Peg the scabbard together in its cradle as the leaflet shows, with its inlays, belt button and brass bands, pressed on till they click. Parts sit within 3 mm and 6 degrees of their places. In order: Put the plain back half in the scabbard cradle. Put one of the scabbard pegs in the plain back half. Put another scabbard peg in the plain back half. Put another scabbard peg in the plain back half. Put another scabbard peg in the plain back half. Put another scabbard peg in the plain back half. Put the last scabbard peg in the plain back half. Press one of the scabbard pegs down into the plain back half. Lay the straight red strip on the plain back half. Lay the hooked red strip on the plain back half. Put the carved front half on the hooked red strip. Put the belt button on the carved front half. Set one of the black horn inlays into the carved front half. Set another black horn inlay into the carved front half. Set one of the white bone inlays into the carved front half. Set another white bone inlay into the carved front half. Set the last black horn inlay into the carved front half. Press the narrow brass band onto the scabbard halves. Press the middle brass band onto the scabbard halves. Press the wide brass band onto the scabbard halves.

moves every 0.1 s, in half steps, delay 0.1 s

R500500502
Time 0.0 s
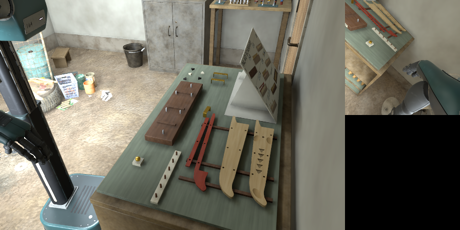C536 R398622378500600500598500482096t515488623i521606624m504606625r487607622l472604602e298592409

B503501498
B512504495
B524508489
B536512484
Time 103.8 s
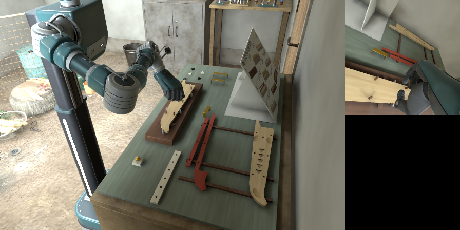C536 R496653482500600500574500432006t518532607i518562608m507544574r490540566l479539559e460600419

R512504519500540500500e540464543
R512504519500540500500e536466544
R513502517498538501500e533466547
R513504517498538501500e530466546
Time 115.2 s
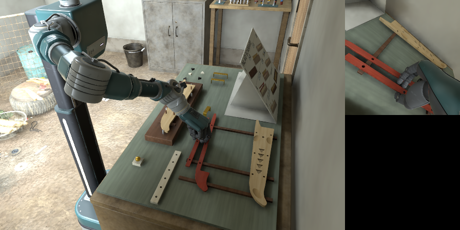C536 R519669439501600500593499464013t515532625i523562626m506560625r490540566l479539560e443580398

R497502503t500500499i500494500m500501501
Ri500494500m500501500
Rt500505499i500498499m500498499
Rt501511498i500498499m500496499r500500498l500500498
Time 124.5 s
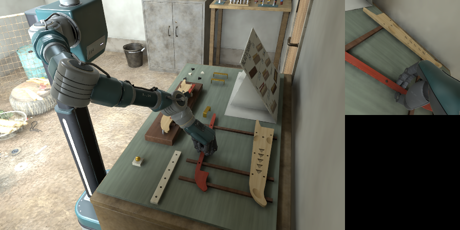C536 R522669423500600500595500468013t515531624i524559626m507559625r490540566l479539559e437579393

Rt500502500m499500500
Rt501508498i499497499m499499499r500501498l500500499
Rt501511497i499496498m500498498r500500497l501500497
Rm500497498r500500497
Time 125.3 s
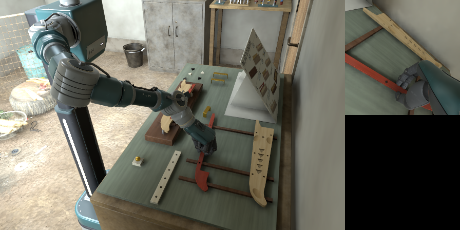C536 R522669423500600500595500468011t515532624i524558626m506558625r491540561l479539555e437579393

R500484504
R497468508r500501497l500501498
R487448528
R477434552e498460501
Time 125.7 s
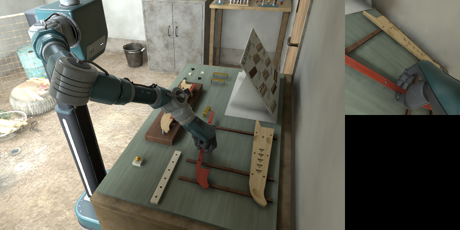C536 R521664425501600500595500468011t515532625i524557626m506558625r491541558l479540553e435576393

R465436576498500501500r499501499l500501499
R456448594
R452464604
R453472606r500501499l500501499e535490523
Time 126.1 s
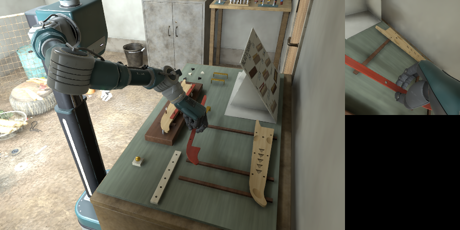C536 R511652445501600500595499468011t515532625i524557626m506558625r490542557l478541552e438570394

R453480606501502502500e543492529
R451486608e553496538
R449494609e561502547
R449498609
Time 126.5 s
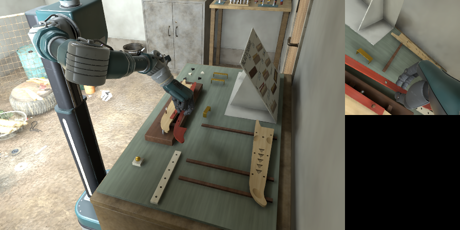C536 R501650467500600500594500467011t515532625i524557626m506558625r490542556l478542551e448569402

R451502608
R452510604
R461518583500502500500e555526567
R471524560
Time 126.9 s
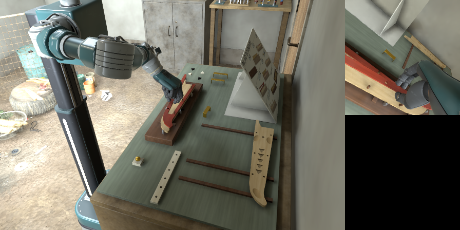C536 R493652484500600500594500466011t515532625i524557625m506558625r490542556l478542551e461574416

R486516531
R495504510
hold
hold
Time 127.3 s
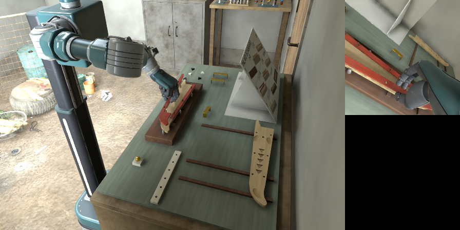C536 R492654488500600500594500466011t515532625i524557625m506558625r490542556l478542551e464576419

hold
hold
R500500504
R500502504
hold
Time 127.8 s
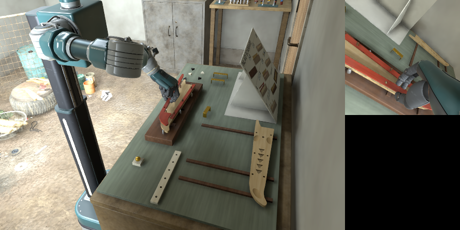C536 R492654488500600500594500466011t515532625i524557625m506558625r490542556l478542551e464576419

hold
hold
R502504499501500497500
R504512499503502497500
R506516498
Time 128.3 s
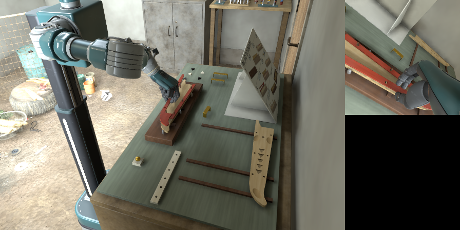C536 R492655487501600502594499465011t515532625i524557625m506558625r490542556l478542551e464578419

R504514500
R501510502
hold
R499502503
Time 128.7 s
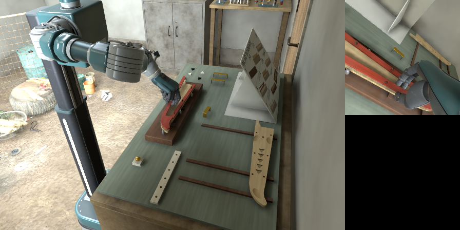C536 R493658487501600502594499465011t515532625i524557625m506558625r490542556l478542551e463579419

Rt502510497r500501500
hold
hold
hold
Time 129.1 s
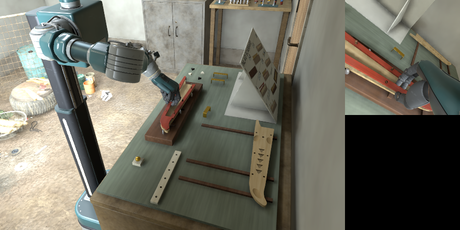C536 R493658487501600502594499465011t515532624i524557626m506558625r490543556l478542551e463579419

hold
R498504505
R498508505t501507498i499496499m500497499
Rt500503500i500499500m500499500
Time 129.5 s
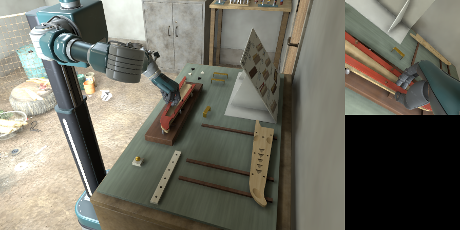C536 R493659487501600502594499465011t515532624i524557626m506558625r490543556l478542551e464580419

R499502503t500499500i500501500m500501500
Rt500499500m500501500
Rt500498500i500502500m500502500
Rt500498500i500503500m500503500
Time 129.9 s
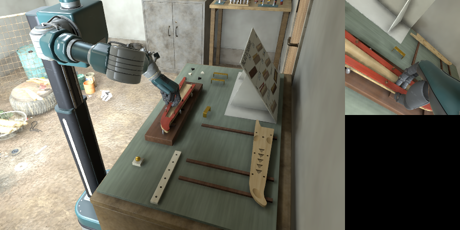C536 R493659487501600502594499465014t515530625i524559626m507560626r490543556l478542551e464580419

Rt500497500i500505500m500505500r500500501l500500501
Rt500499500i500505500r500497503l501498503
Rr500498506l501497504
Ri499502500r500500504l500499503
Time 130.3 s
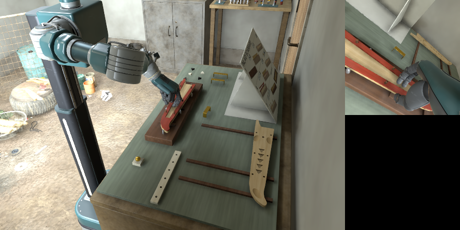C536 R493659487501600502594499465021t515528625i524564626m507565626r490541559l479540554e464580419

R499498503r500500503l500499502
R499490503r500500502l500500502
R499480503
R499474503r500500502l500500502
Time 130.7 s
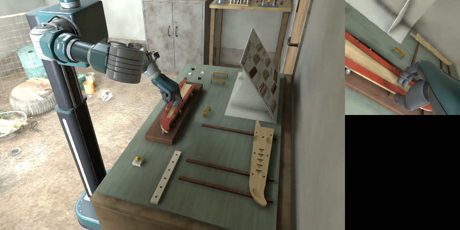C536 R493656487501600502594499465021t515528625i523565626m507565626r490541563l478540556e463579419

R499474503r500500502
Rr500500502l500500502e499482498
R499494503r500500502
hold
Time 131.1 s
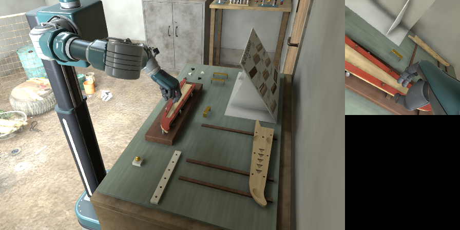C536 R493654487501600502594499465021t515528625i523565626m507565626r490541565l478540558e463576419

Rr500499501l501500501
R502498499t500499500i500502500m500502500
R518496485t500493500i500507500m500508500
R538494466t500487500i500512500m500513500
R560496445t500483500i500516500m500516500
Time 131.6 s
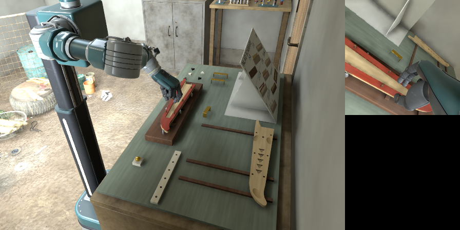C536 R495653485501600502594499465030t515525625i523569626m507570626r490540566l479539559e461575416

R575498433t500482500i500517500m500517500e466488462
R581500426t500485500i500515500m500515500e467486463
R583502426e472490472
R583504426e479496478
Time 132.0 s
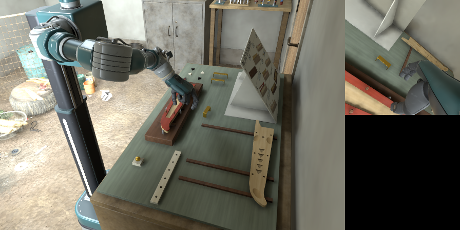C536 R511653471501600502594500465070t515504625i523590626m507590626r490540566l479539559e455573408

R583502426e486500486
R581502426497500499500e493502492
R581506426e500504500
R584504428
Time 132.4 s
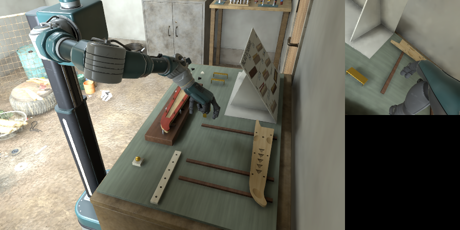C536 R531654453501600501594500465075t515502625i523592626m507592626r490540566l479539559e453573407

R584504428
R581504426
R581506426e523522521
R582506428e528524528
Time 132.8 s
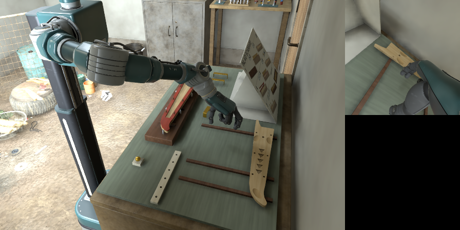C536 R548655437501600501594500465075t515502625i523592626m507592626r490540566l479539559e456576409

R582508428498500501500e534532538
R580510429e540542549
R578510434
R565508445
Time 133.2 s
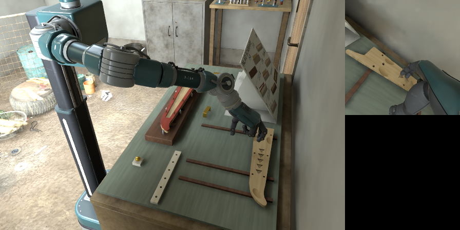C536 R563657423500600500594501465075t515502625i523592626m507592626r490540566l479539559e463583418

R547512461
R524510480
hold
hold
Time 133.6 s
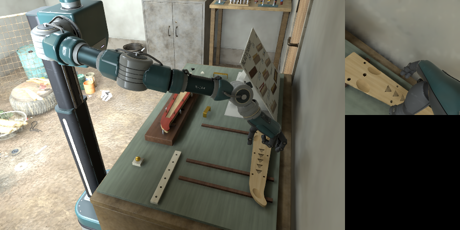C536 R572659415500600500594500465075t515502625i523592626m507592626r490540566l479539559e468590427

R495498504
hold
R498502505
R493520505
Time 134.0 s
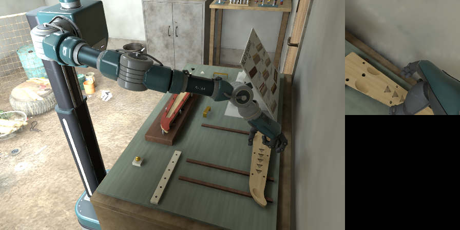C536 R572659415500600500594500465075t515502625i523592626m507592626r490540566l479539559e468591428

R489542504500502500500
R488548502
R493536505
R495518504
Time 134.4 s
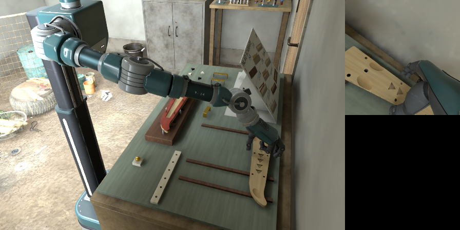C536 R571667415500600500593500464075t515502625i523592626m507592626r490540566l479539559e468596430

R495506504
hold
Rm500498500
Rt500503500i500498500m500495500
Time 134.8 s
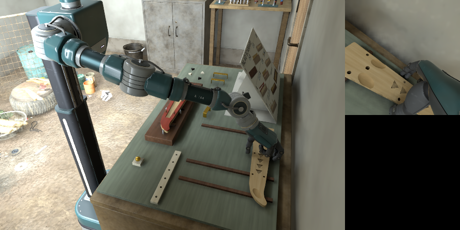C536 R571669415500600500593500464075t515502625i523592626m507591626r490540566l479539559e468597430

hold
Ri500498500m500495500
Rt500503500i500498500m500495500
Ri500498500m500495500
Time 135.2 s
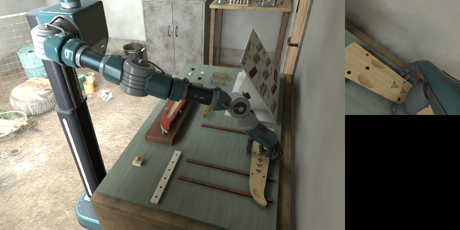C536 R571669415500600500593500464066t515505625i523589626m507585626r490540566l479539559e468597430

Rt500503500i500497500m500495500
Rt500503500m500494500
Ri500498500m500494500
Rt500503500i500497500m500500499
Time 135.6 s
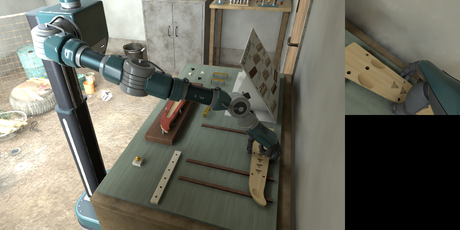C536 R571669415500600500593500465060t515508625i523586626m507579626r490540566l479539559e468597430

Rt500498499
Ri500497500
Rt500498500i500497500
Ri500497499
Ri500497499
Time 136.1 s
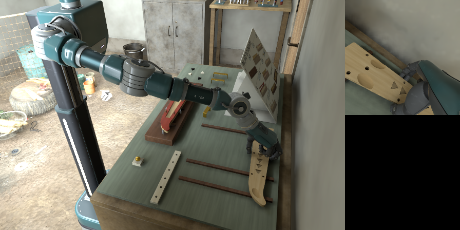C536 R571669415500600500593500464060t515506625i523581625m507581625r490540566l479539559e468597430

Ri500496500
Ri500495500
Rt500503500i500499500m500499500
Rt500511500i500497500m500495500r500500498l500500499
Rt501519499i500493499m499492499r500500497l500500497
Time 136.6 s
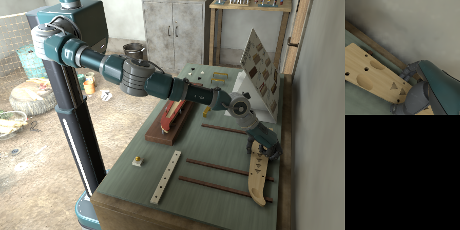C536 R571669415500600500593500464057t515507625i523579625m507580625r490540566l479539559e468597430

Rt501520498i499490499m499492498
Rt501520498i499487498m499490498r500500497l501500497
Rt501520498i499487498m500489498r500500497l501501498
Rr500500497l501501498
Rr500500497l500500498
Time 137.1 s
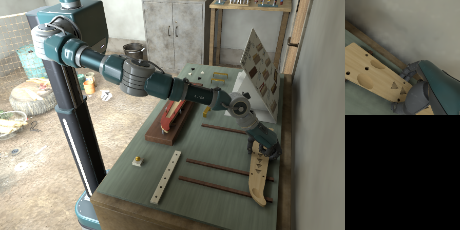C536 R571669415500600500593500465054t515509625i524579625m506578625r490540561l479540555e468597430

hold
Rr500501497l500500498
R493496505
R491494505
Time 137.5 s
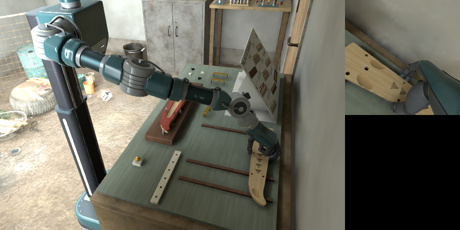C536 R571669416500600500594500465054t515509625i524578625m506578625r491541558l479540552e468597430

Rr499501499l500501499
hold
hold
R494484507t501521497r500501499l500501499
R490472512
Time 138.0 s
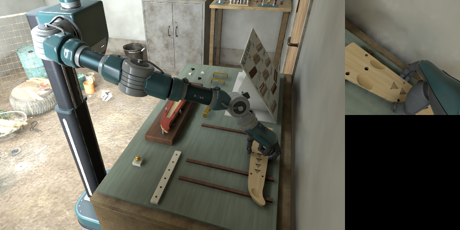C536 R570668416500600500594500465054t515509625i524578625m506578625r490542557l478541552e467595428

R475458529e484448459
R455454551e478434446
R439456570
R432464581
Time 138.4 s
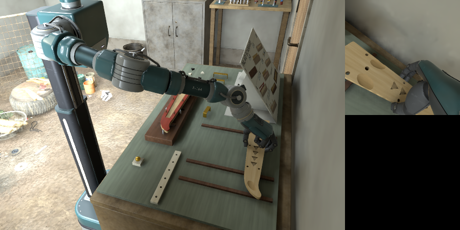C536 R565661422501600500594500465054t515509624i524578625m506578625r490542556l478542551e463583418

R430470586
R431474588e487462483
R430478591e493466492
R430482591e497472499
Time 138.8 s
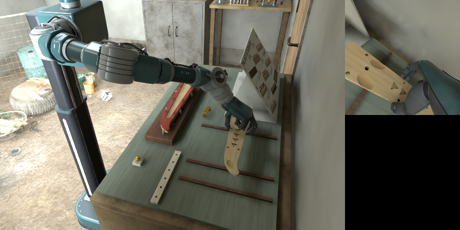C536 R549654442501600500593499464054t515509624i524578625m506578625r490542556l478542551e459574413

R430484591
R431486588498500501500
R432486590
R432488590e513488518
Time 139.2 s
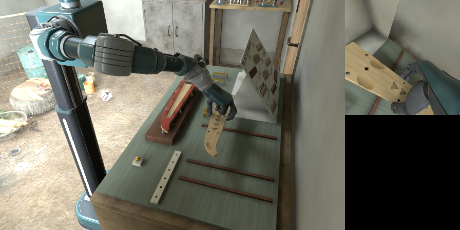C536 R537652457501600499593499464054t515509624i524578625m506578625r490542556l478542551e459570413

R432490590501500502500e518488525
R431494588e523494532
R430496591e524498534
R432498590e528502541
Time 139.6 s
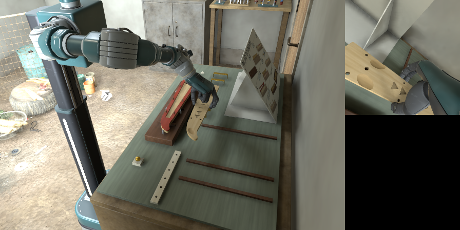C536 R521651478501600500593499464054t515509624i524578625m506578625r490542556l478542551e463568419

R433500588e531506548
R436504584t502521498r500501500e532510550
R445512568e527516548
R461516549
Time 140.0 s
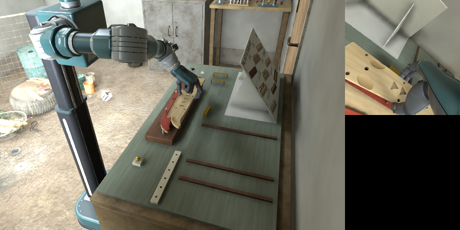C536 R508652494501600500593499464054t515509624i524578625m506578625r490543556l478542551e469570429

R480512525
hold
R499498503
hold
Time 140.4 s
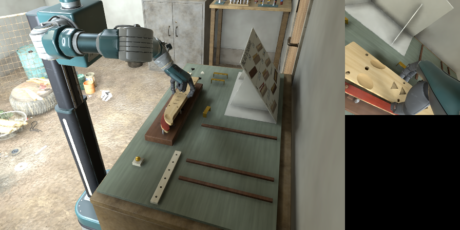C536 R506653497500600500593500464054t515509624i524578625m506578625r490543556l478542551e470572431

hold
hold
R501500502
R503502501
hold
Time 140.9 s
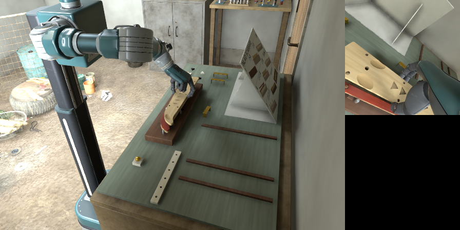C536 R506654497500600500593500464054t515509624i524578625m506578625r490543556l478542551e470572431

hold
hold
R489502500498500501500
R481504496497500503500
R477506496
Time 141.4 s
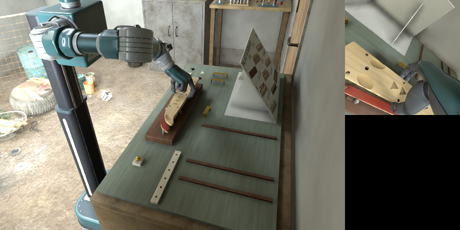C536 R505654497500600499593500464054t515509624i524578625m506578625r490543556l478542551e470572431

R480504497497500503500
R487502499
hold
hold
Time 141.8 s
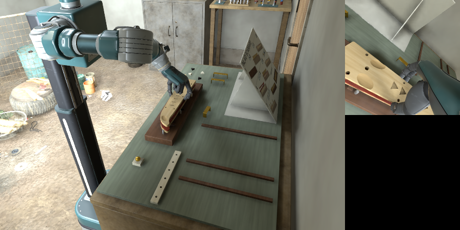C536 R502655496498600498593501464054t515509624i524578625m506578625r490543556l478542551e470573431

R499500503
hold
R497502503500498500500
R498506505
R497510503
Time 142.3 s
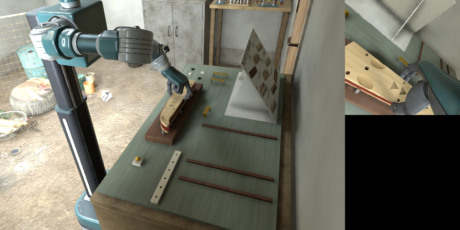C536 R502656496498600498594501465054t515509624i524578625m506578625r490543556l478542551e470573431

R497510503
R499506503
hold
hold
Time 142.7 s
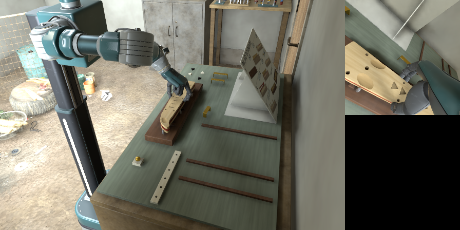C536 R502657496498600498594501465054t515509624i524578625m506578625r490543556l478542551e470574431

hold
hold
hold
R499504503
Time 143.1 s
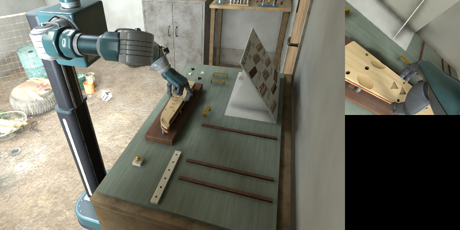C536 R502657496498600498594501465054t515509624i524578625m506578625r490543556l478542551e470574431

R499512503t501516499i499491499m500493498
Rt500505500i500497500m500497500
Rt500499500i500501500m500501500
Rt500499500i500502500m500502500
